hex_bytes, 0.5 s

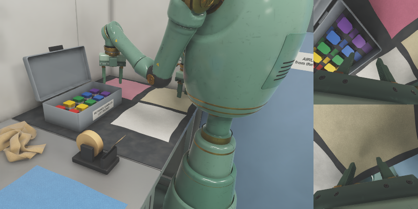R 168 399 1015, 0 100 0, 64 0 77, 56. L -173 330 928, -1 100 0, 97 1 24, 59. Base. Camera 455, 4 42 91, 100 -9 0

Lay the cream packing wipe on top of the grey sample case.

7F084C82480080275D75C9D4A5683B7FF802F01761800800800
